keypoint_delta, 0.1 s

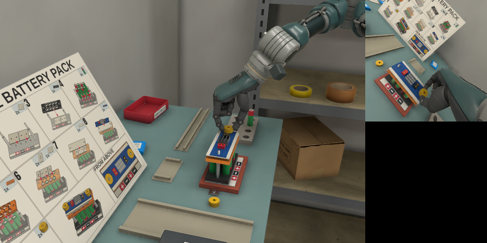R 115 413 823, 1 100 1, -100 1 3, 7, tips 16 31 123, 16 63 125, 6 44 69, -10 40 62, -21 39 56. Base. Camera 517, 0 44 90, 100 0 0

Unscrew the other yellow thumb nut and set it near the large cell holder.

R501500499491501509507501494t500510497i502487496m500500497r500500498l500500499 B500500500
